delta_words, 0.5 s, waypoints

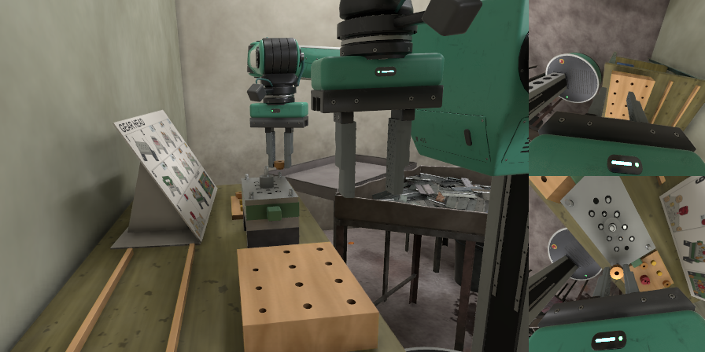R 27 153 732, -1 100 -1, -95 -1 31, 23. L 104 97 348, 0 100 0, -99 0 -10, 39. Camera 1141, -1 24 97, 100 4 0

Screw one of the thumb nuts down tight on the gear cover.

R away 2 tipaway 0 close 23 L right 0 tipaway 0
